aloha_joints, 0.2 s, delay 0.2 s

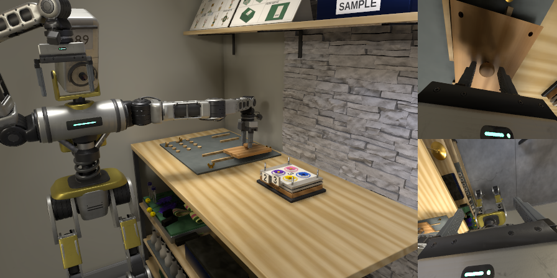R joints 157 13 -115 74 -27 105 -125, 337 -52 452, 0 0 -100, 0 -100 0, 110. L joints 85 71 100 50 -91 -93 -33, 10 744 59, 9 -10 -99, 100 -2 9, 48. Torso joints 407. Base. Camera 1311 -124 571, -85 43 -29, 46 89 -4
[1.477, 1.246, 1.751, 0.877, -1.586, -1.617, -0.582, 0.44, 2.742, 0.224, -2.011, 1.300, -0.472, 1.832, -2.182, 1.00, 0.407, 0.000, 0.000, 0.000]

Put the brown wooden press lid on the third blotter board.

[1.472, 1.249, 1.764, 0.871, -1.592, -1.610, -0.579, 0.44, 2.742, 0.224, -2.011, 1.300, -0.472, 1.832, -2.182, 1.00, 0.407, 0.000, 0.000, 0.000]
